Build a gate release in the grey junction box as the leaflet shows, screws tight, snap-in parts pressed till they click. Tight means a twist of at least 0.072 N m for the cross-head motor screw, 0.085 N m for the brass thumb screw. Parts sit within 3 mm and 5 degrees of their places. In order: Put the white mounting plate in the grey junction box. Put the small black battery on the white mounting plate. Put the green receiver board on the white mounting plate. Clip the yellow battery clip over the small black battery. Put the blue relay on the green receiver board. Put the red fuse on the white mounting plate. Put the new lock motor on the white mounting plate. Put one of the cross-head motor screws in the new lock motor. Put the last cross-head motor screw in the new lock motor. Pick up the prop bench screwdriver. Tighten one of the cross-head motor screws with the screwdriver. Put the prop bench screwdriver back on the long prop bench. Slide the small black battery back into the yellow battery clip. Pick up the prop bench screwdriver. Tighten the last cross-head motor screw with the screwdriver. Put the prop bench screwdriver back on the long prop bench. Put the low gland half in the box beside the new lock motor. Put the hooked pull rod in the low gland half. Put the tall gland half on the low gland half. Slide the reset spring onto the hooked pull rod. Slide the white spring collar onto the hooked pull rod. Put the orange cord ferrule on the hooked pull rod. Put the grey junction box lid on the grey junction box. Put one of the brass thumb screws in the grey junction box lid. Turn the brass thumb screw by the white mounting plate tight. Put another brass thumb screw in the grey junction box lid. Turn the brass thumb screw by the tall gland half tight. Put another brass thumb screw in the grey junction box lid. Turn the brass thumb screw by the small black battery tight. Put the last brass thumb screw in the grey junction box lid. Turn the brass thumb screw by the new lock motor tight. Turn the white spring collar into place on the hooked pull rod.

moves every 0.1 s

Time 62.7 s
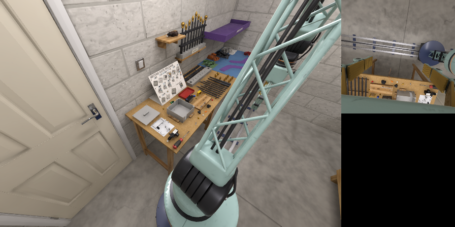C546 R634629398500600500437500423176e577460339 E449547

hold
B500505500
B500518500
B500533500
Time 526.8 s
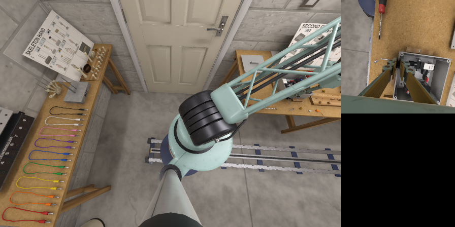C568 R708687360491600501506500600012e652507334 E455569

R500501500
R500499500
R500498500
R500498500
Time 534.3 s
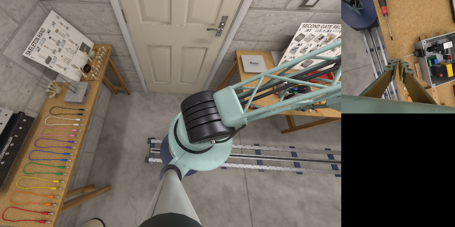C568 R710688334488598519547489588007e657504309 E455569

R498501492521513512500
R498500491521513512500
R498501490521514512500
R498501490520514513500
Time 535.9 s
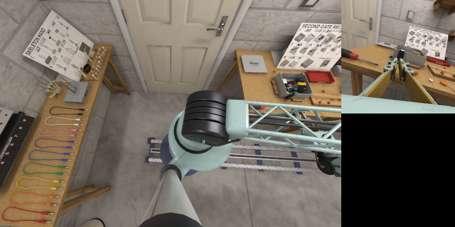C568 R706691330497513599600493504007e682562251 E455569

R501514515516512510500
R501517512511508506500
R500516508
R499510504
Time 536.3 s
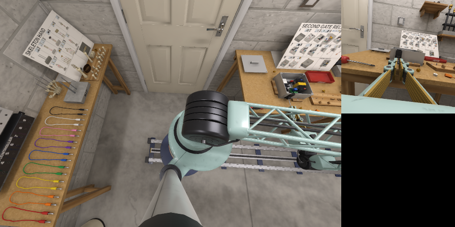C568 R707697334505500600600500495007e685580253 E455569

R499504502500501501500
hold
hold
R500501502501500499500
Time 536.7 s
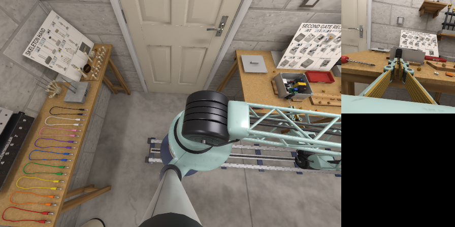C568 R706697334506500600600500494007e685581253 E455569

R500502504503501499500
R500502506
R500501506
R500500506
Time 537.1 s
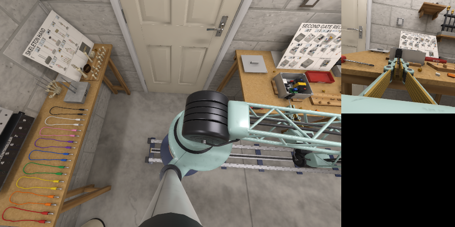C568 R706698337507497600600500493007e685583255 E455569

R500500505
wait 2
R500500500
hold
R500500501
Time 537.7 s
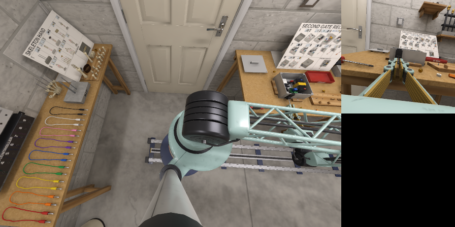C568 R706698338507497600600500493007e686583256 E455569

R500500507
R501500513
R501499517
R501499517
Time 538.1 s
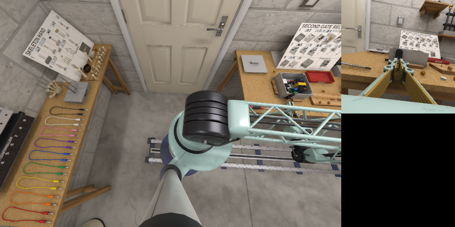C568 R707698344506497600600500494007e686583261 E455569

R501500516
R501500514
R501500508
hold
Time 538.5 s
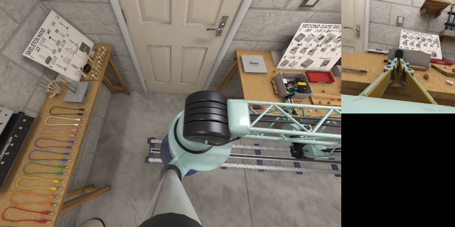C568 R707698348507497600600500493007e687583266 E455569

hold
hold
hold
hold
R500500501500500500510
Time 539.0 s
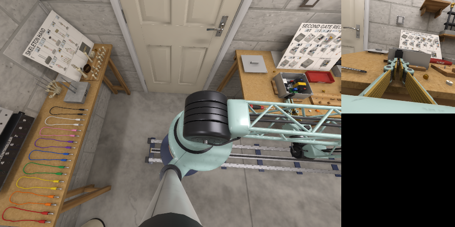C568 R707698348507497600600500493007e687583266 E455569

R501500501500500500507
hold
R500500500
R499498500
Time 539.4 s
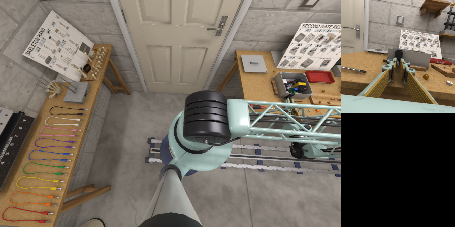C568 R707698349507497600600500493014e687583266 E455569

R500491500
R500483500
R500477500
R502475499500500500524
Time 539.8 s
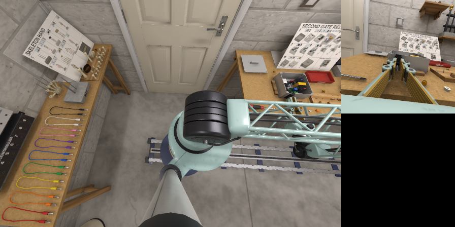C568 R707691349507497600600500493014e686576266 E455569

R513475493499500500500
R526477486497499500500
R538484480496499500500
R545494477496499501500
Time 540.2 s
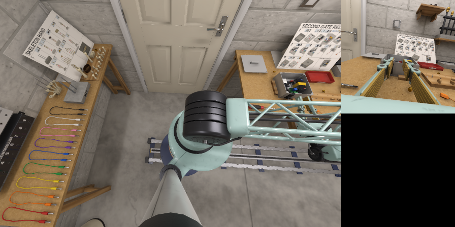C568 R718682343507502600600500493038e684566262 E455569

R548502476497500500500
R546509477497501500500
R541519479497502500500
R534525482497503500500
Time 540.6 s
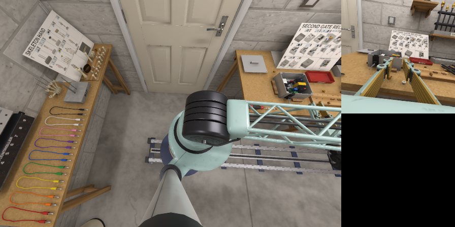C568 R737685333504506600600500496038e685573257 E455569

R522525489
R510520496498504500500
R503512500
R500504500
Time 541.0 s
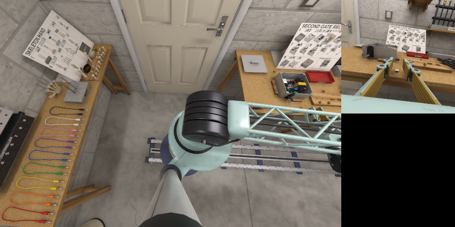C568 R743694330505509600600500495038e685582255 E455569

hold
hold
R500505500500500500491
R500510500
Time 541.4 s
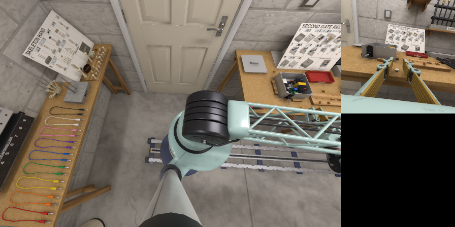C568 R743695330507509599600500493038e685582255 E455569

R500512500
R499511500
hold
R500502500
